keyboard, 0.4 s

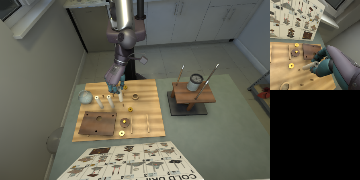R -103 481 344, 0 100 0, -61 0 -79, 13, tips 15 30 125, 21 58 126, 4 58 125, -10 40 66, -22 39 60. Base. Camera 662, -4 82 58, 100 5 0

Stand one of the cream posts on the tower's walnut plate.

> d1 r69 x13
